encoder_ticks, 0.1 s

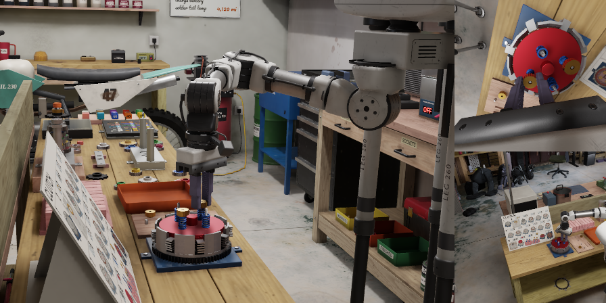R joints 56 100 -91 114 99 -85 123, 690 8 108, 0 0 -100, 91 41 0, 23. Torso joints 674. Base. Camera 1221 1221 511, -43 -88 -22, -90 43 2
2688,3187,1014,3344,3174,1079,3445,23,674,0,0,2048

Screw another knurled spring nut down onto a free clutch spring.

2688,3207,1001,3344,3188,1100,3720,0,674,0,0,2048
